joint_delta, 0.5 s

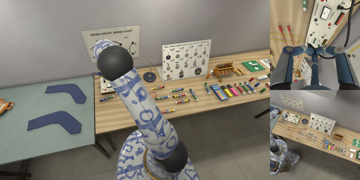R joints -33 41 -23 87 -3 45 33, 616 105 200, 24 -22 -95, 93 -22 28, 6, tips 0 -11 131, 9 4 132, -10 5 132. Torso joints 577. Base. Head -14 53. Camera 12 133 813, 58 -15 -80, -24 -97 0

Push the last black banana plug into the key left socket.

R448685349402494374790494t500500500i496499498m503499498 B500500500 E500499
